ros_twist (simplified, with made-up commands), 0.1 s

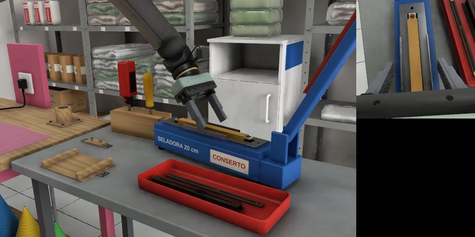R 573 -396 908, -25 -56 -79, -91 41 0, 70. Base. Camera -240 -616 1169, 89 34 -29, 35 -94 -3

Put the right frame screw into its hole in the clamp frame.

twist: {linear: {x: 0.008, y: 0.187, z: 0.068}, angular: {x: 0.06, y: 0.00, z: 0.17}}
gripper: {position: 0.070}
cmd_vel: {linear: {x: 0.000, y: 0.000}, angular: {z: 0.00}}
